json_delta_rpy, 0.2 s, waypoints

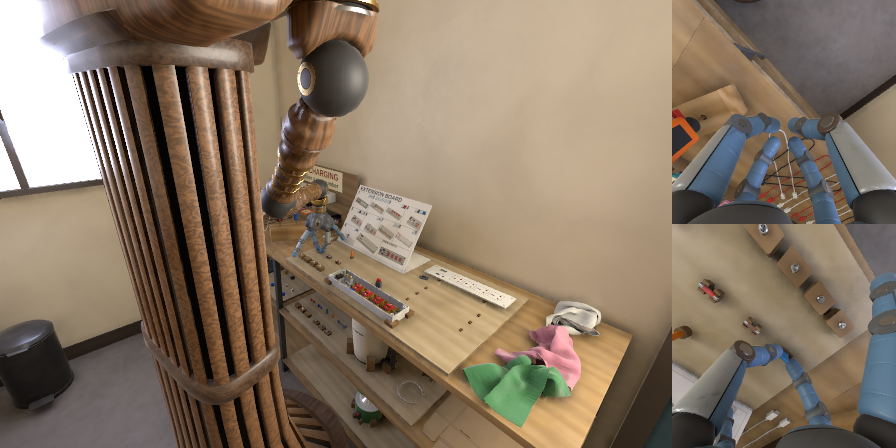R 562 237 39, 0 0 -100, 20 98 0, 14, tips 0 -17 179, 139 0 163, 0 17 179, -138 0 163. L 495 653 129, 0 0 -100, -98 18 0, 24, tips 0 22 179, 21 0 179, 0 -21 179, -22 0 179. Camera -393 -626 677, 72 58 -37, 63 -78 0

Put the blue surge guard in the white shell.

{"right": {"position": {"x": 0.5, "y": -0.2, "z": 2.9}, "grip": 0.00, "thumb": {"thumb_x": 0.0, "thumb_y": 4.3, "thumb_z": -1.9}, "index": {"index_x": -6.0, "index_y": 0.0, "index_z": 5.0}, "middle": {"middle_x": 0.0, "middle_y": -6.7, "middle_z": -2.9}, "ring": {"ring_x": 4.6, "ring_y": 0.0, "ring_z": 3.4}}, "left": {"position": {"x": -0.1, "y": -0.2, "z": 0.2}, "thumb": {"thumb_x": 0.0, "thumb_y": 0.1, "thumb_z": 0.0}, "index": {"index_x": -0.4, "index_y": -0.1, "index_z": -0.3}, "middle": {"middle_x": 0.0, "middle_y": -0.2, "middle_z": 0.0}, "ring": {"ring_x": -0.1, "ring_y": -0.1, "ring_z": 0.0}}}
